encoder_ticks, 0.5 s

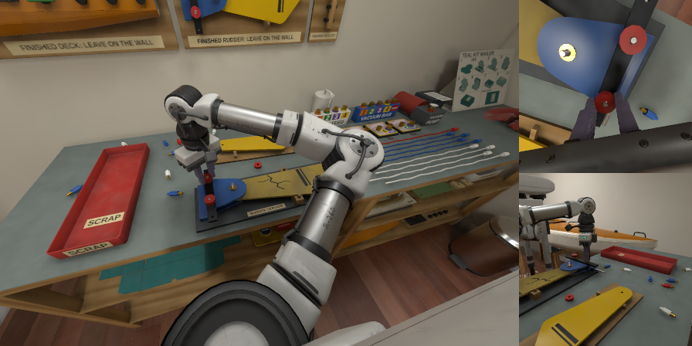R joints 57 102 -74 117 -72 98 29, 651 24 86, 0 1 -100, -56 83 1, 27. Torso joints 540. Base. Camera 248 -23 474, 68 -20 -71, -29 -96 0
2699,3209,1206,3376,1232,3165,2375,27,540,0,0,2048

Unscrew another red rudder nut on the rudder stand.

2701,3209,1206,3380,1230,3164,1631,0,540,0,0,2048
